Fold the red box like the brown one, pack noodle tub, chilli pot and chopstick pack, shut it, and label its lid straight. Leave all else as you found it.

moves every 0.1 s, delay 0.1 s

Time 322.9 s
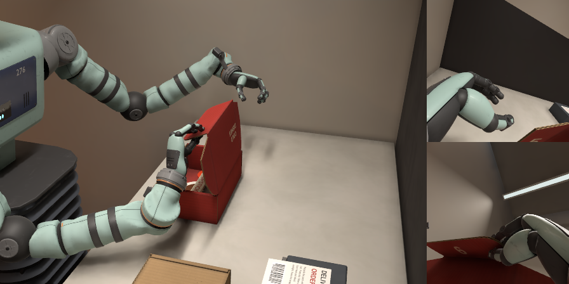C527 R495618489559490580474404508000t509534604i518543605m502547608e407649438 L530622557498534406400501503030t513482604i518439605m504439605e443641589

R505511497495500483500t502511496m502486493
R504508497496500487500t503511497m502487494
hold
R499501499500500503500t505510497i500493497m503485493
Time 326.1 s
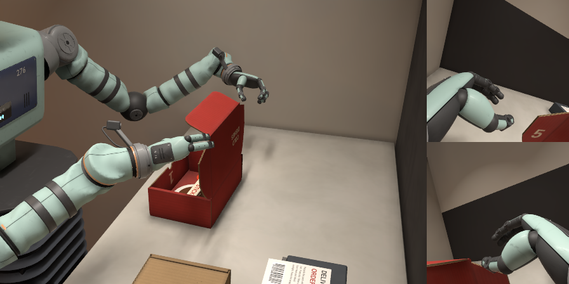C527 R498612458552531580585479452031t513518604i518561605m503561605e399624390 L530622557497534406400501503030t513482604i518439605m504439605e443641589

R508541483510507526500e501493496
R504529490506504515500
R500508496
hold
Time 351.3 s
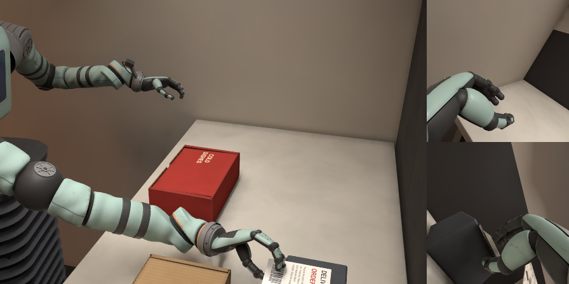C527 R530650415562548438551415486031t513518604i518561605m504561605e423619437 L476634594568534435431500428027t513481605i518441605m503441605e363632635

hold
hold
hold
hold
R497497499
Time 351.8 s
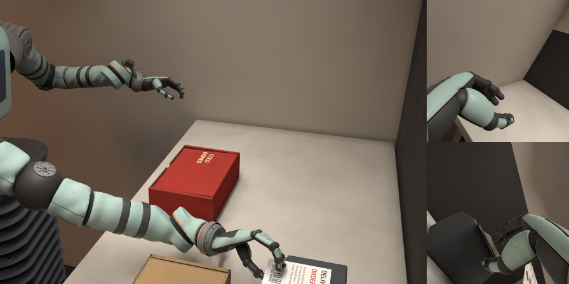C527 R530650415562548438551415485031t513518604i518561605m504561605e423619437 L476634594568534435430500428027t513481605i518441605m503441605e363632635

hold
hold
hold
Rt500503500i500497500m500497500
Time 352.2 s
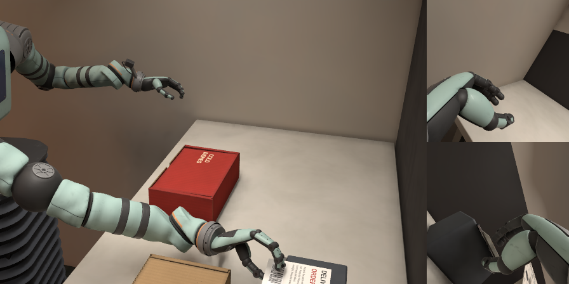C527 R530650415562548438551415485030t513518604i518560605m504560605e422619436 L476634594568534435430500428027t513481605i518441605m503441605e363632635

Rt500505500i500495500m500495500
Ri500495500m500495500
Rt500504500i500495500m500495500
Rt500504500i500495500m500495500
Rt500504500i500495500m500495500
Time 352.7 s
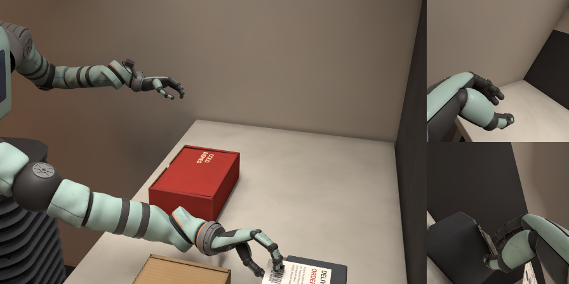C527 R530650415562548438551415485018t513524604i518554605m504554605e422619436 L476634594568534435430500428027t513481605i518441605m503441605e363632635

Rt500504500i500495500m500495500
Rt500504500i500495500m500495500
Rt500504500i500494500m500495500
Rt500504500m500494500
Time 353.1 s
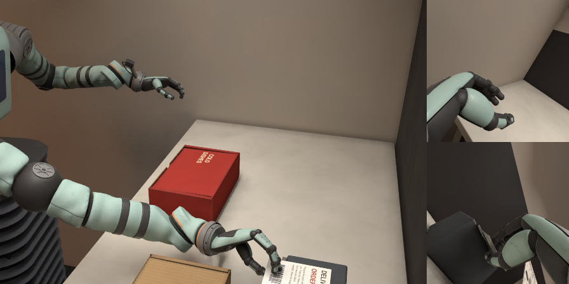C527 R530650415562548438551415485007t513528604i518549606m504548606e422619436 L476634594568534435430500428027t513481605i518441605m503441605e363632635

Rt500504500i500500499m500494499
Rt500504500
Rt500505500m500499499
Rt500502499i500497500m500498499
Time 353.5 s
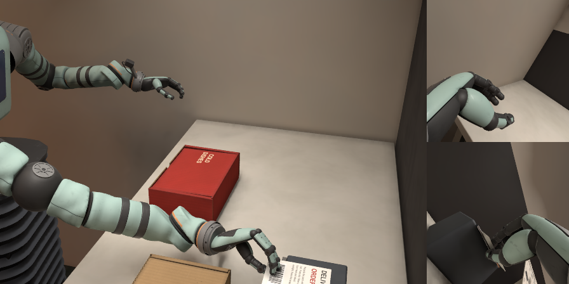C527 R530650415562548438551415486002t513532605i518549605m503545606e422619436 L476634594568534435430500428027t513481605i518441605m503441605e363632635

Rt500507497i500494498m500496498
Rt501511495i499491497m500494497
Rt501512496i499491497m501493497
Rt501510496
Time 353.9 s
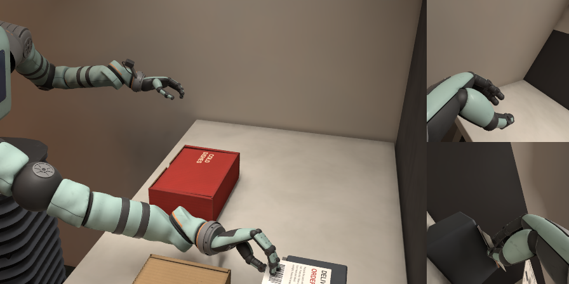C527 R530650415562548438551415486000t513535603i517547605m503545606e422619436 L476634594568534435430500428027t513481605i518441605m503441605e363632635

Ri500492497
hold
hold
hold
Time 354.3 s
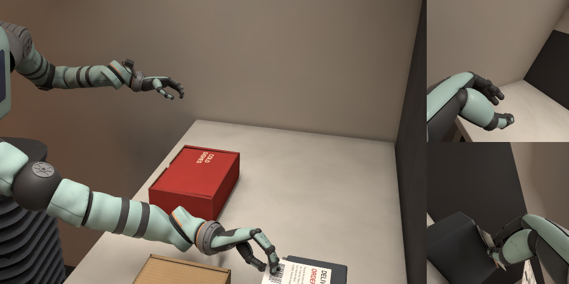C527 R530649415562548438551415486000t514535603i518546605m504545606e422619436 L476634594568534435430500428027t513481605i518441605m503441605e363632635

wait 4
R496497501 L514496483502505501500
R492492501 L529495466503509502500
R489487502t499508497m500492496e493496475 L534494461503510502500
R486481504 L532493462503511502500
